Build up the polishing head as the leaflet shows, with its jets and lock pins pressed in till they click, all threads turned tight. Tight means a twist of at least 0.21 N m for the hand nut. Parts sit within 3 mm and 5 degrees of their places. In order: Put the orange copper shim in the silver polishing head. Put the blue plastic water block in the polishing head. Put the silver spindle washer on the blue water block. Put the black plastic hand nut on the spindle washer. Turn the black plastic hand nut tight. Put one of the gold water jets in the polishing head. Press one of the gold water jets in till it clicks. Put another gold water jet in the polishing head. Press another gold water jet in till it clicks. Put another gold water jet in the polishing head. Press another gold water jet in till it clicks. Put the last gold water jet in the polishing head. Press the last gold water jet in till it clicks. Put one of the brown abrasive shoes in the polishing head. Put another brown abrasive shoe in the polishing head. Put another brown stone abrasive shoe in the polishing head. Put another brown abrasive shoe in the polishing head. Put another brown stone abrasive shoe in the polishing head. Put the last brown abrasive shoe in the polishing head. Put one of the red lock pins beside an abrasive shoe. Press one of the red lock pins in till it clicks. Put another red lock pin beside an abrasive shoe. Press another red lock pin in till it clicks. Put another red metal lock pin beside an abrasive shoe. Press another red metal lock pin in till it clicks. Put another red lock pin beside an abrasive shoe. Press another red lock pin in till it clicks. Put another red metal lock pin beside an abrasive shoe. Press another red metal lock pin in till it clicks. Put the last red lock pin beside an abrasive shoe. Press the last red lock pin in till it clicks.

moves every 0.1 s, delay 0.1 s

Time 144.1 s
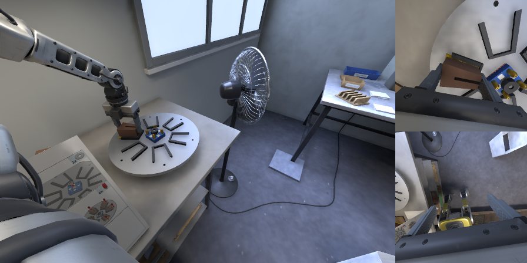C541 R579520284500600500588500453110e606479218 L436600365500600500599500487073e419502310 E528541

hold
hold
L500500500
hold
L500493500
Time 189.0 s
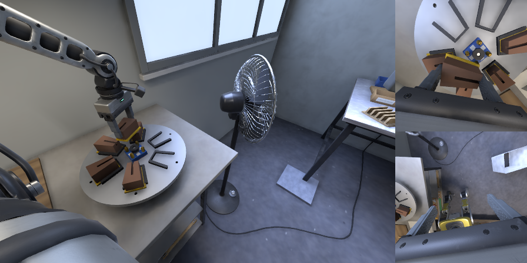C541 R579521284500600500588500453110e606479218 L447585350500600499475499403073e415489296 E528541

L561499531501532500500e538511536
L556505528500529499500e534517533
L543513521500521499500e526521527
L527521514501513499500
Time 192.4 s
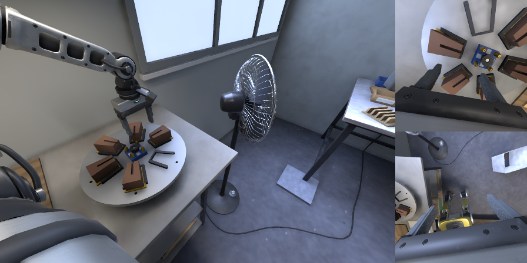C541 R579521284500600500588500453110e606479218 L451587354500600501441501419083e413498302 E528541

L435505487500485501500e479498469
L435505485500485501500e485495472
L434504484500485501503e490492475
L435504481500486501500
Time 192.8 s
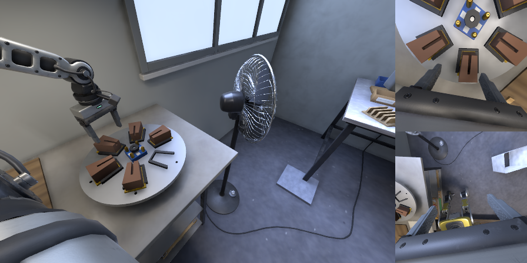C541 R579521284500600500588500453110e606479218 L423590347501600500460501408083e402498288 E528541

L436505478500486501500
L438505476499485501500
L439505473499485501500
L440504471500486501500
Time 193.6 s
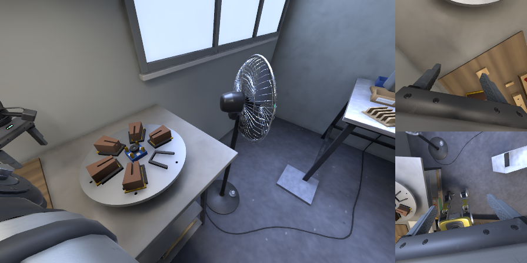C541 R579521284500600500588500453110e606479218 L366594322501600501506501400086e394499269 E528541

L446506463499486501500
L447507464500484500500
L454511469500487500500
L467517477499493501500
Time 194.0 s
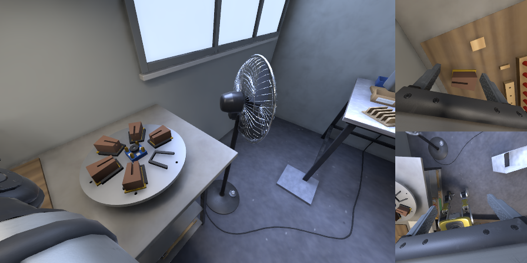C541 R579521284500600500588500453110e606479218 L346596308501600500526500403086e391505266 E528541

L481516487499497501500
L493509495
L499503499
hold
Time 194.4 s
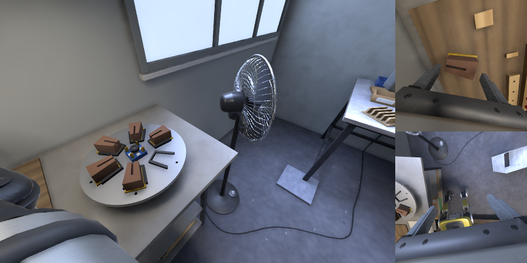C541 R579521284500600500588500453110e606479218 L336602301500600500533500406086e389512266 E528541

hold
L500510501
L500519501
L500522501
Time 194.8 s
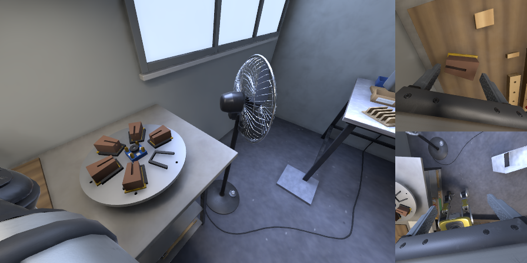C541 R579521284500600500588500453110e606479218 L336604301500600500533500406086e388513267 E528541

L500519500
L500511500
L500504500500500500460
L500501500500500500460
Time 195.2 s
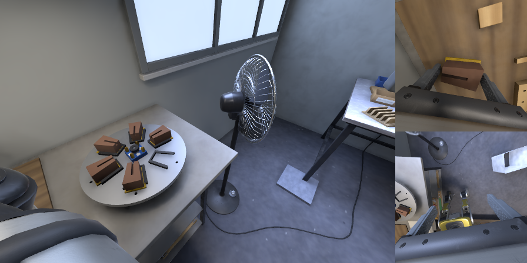C541 R579521284500600500588500453110e606479218 L336612301500600500533500405086e388518269 E528541

L500500500500500500460
L500500500500500500490
L500500500500500500490
L500500500500500500490
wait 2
L500498500
L500489500
L503476500
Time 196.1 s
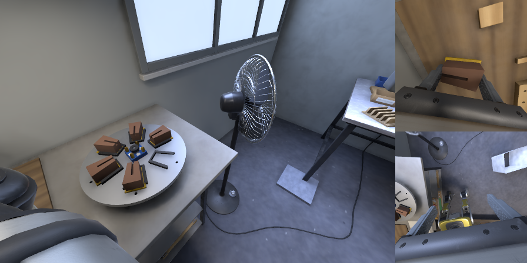C541 R579521284500600500588500453110e606479218 L336611301500600500533500405073e388518269 E528541

L519466502501497500500
L538462506500494500500
L553468510500491500500
L562478512500488500500
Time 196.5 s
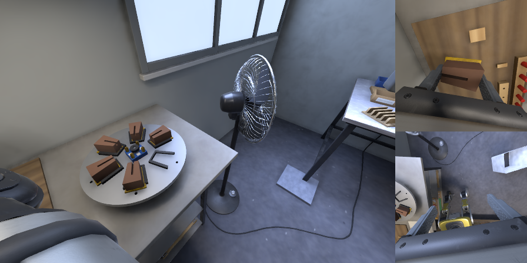C541 R579521284500600500588500453110e606479218 L347597303499600500538500408073e391505265 E528541

L566486512500486499500
L567488511500486499500
L567489511500487499500
L568490512500487499500e533470516
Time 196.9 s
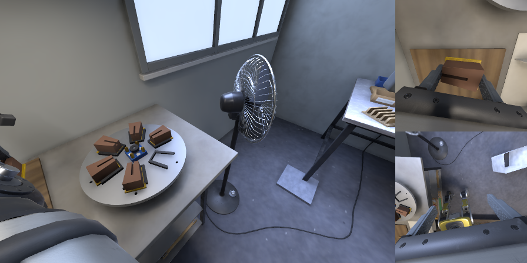C541 R579521284500600500588500453110e606479218 L376591308499600500556500417073e402487265 E528541

L568491512500487499500
L567492511500487500500e531479514
L565493511500488500500e516489503
L563495511501488499500e504497498
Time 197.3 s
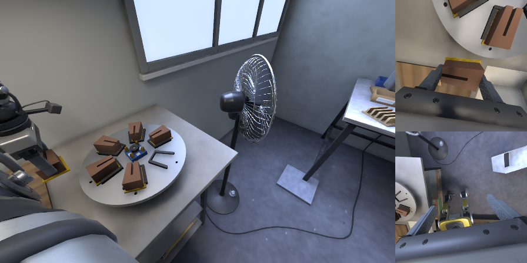C541 R579521284500600500588500453110e606479218 L405587313499600499570500429073e417475273 E528541

L563496512501487499500e503499504
L565496512501487499500e509499515
L567497513500487499500e514499523
L568499513500487499500e518501528
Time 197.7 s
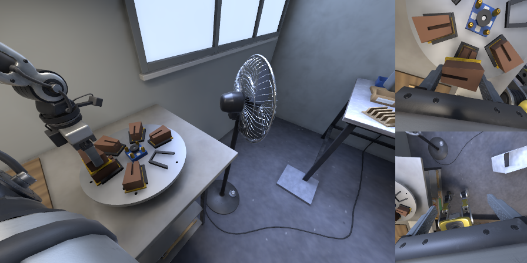C541 R579521284500600500588500453110e606479218 L433586318499600500582501443073e421473276 E528541

L568500513501486499500e520504532
L568500513501486499500e521507534
L568501513500486499500e522511536
L567503513501486499500e523516537
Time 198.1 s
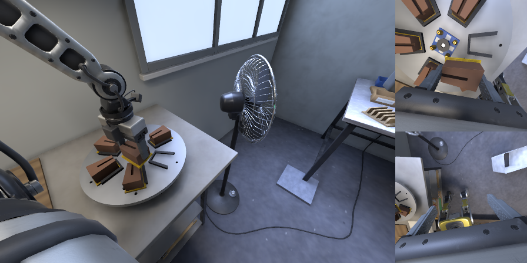C541 R579521284500600500588500453110e606479218 L466587324499600499593501462073e433475294 E528541

L559507512501488499500e521519536
L547512510501490499500e518522533
L531519507500493498500e512524528
L517523505e505525524
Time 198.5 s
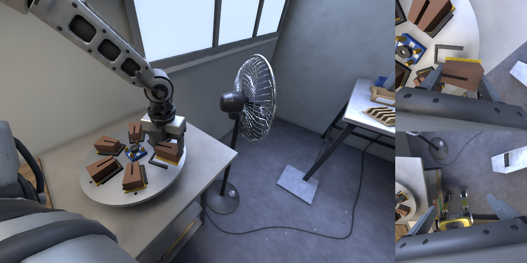C541 R579521284500600500588500453110e606479218 L486593327499600499597501475073e442484309 E528541

L507517504e499519516
L502506503e496511507
L501500501e496505502
Le498502500
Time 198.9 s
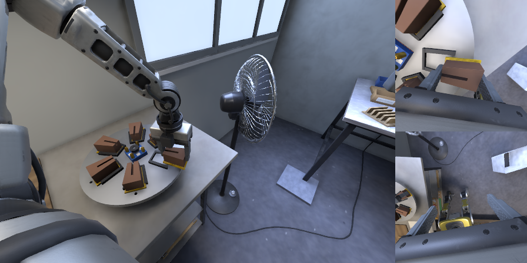C541 R579521284500600500588500453110e606479218 L488598328500600500597500476073e442490313 E528541

hold
L499499501
hold
L499504500e498506503
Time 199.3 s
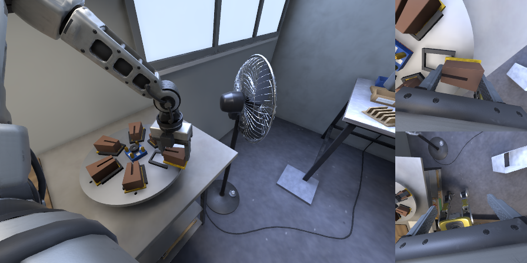C541 R579521284500600500588500453110e606479218 L488598328500600500597500476073e441490313 E528541

L498510500e494512507
L491509502e484515505
L483503505e473515499
L478500505e472512495
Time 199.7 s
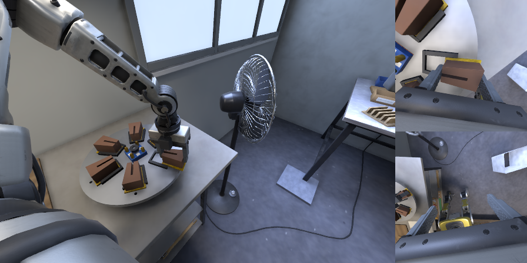C541 R579521284500600500588500453110e606479218 L485600330500600500597500476074e434496315 E528541

L478500505e476507493
L483500504e484504494
L488500502e490504496
L493500501
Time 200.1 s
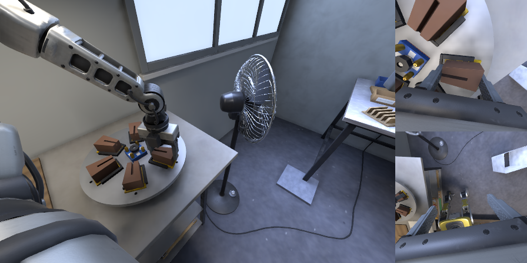C541 R579521284500600500588500453110e606479218 L478600331500600500597500476073e427498312 E528541

hold
hold
hold
L498501500500500501510
hold
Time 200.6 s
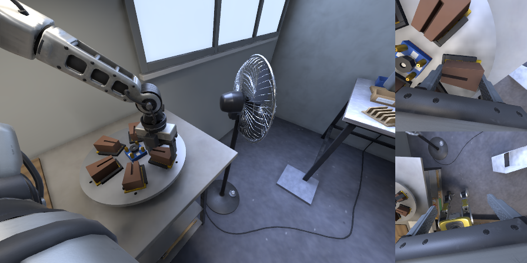C541 R579521284500600500588500453110e606479218 L477600331501600500597499476076e425498312 E528541

L500501501
hold
L500495500
L500484500
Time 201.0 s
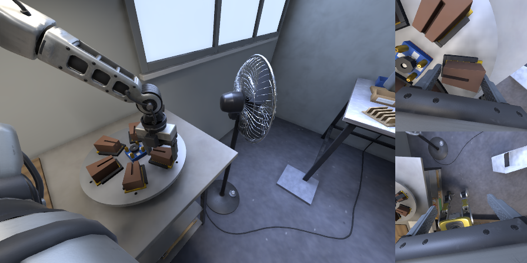C541 R579521284500600500588500453110e606479218 L476601331500600500597500476083e426498312 E528541

L492476500500499500495
L472474500
L453478501500498501488
L445489500500497500500e454511460
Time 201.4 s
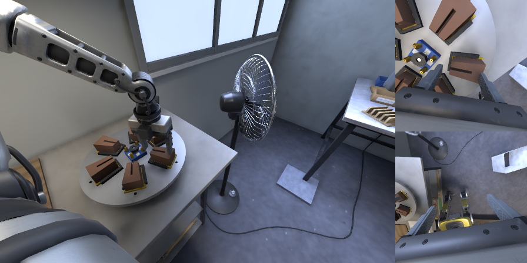C541 R579521284500600500588500453110e605479218 L471592332500600500597500477078e417497305 E528541

L442499499500497500494e466505460
L439504499500497501500e478495461
L435504499500497501494e488488464
L432505495500496501500
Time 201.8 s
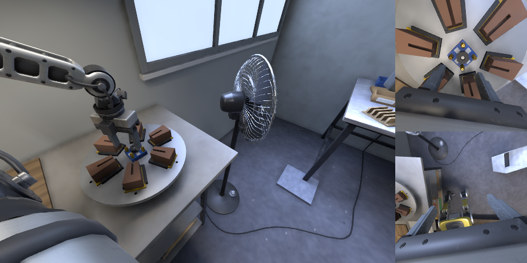C541 R579521284500600500588500453110e606479218 L446589332501600500598499481067e402498287 E528541

L431505491500496501493
L433505483500496501500
L436505475500496501493
L440505466500496501500
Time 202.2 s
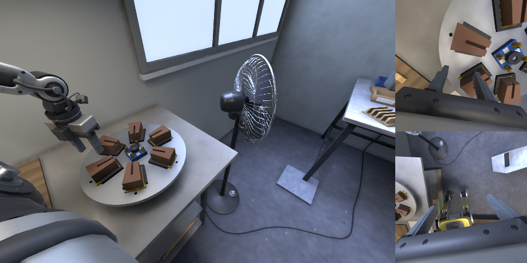C541 R579521284500600500588500453110e606479218 L417592327501600500599499487054e399493272 E528541

L445505459500496501494
L452505451500496501500
L458505446499496500494
L463505442499496500500
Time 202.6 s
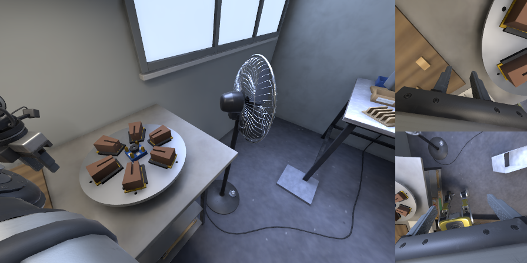C541 R579521284500600500588500453110e606479218 L393594310500600501600500493041e399490256 E528541

L466505440500497500494e508495466
L469506440500497500500e515482494
L469507442499496501500e514480514
L472511452499497502500e504494510
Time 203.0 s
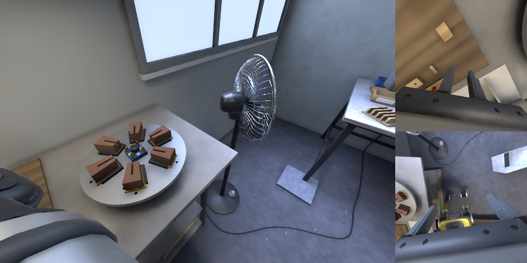C541 R579521284500600500588500453110e606479218 L376597281501600501600499500029e404484247 E528541

L479517465e493509497
L488516479
L496508492499500500497
L500502500499500500497
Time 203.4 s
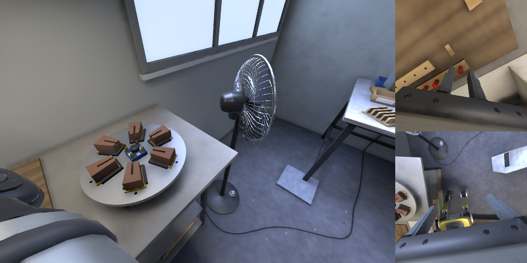C541 R579521284500600500588500453110e606479218 L369603268500600501600500502029e402487245 E528541

L501500501
hold
hold
hold
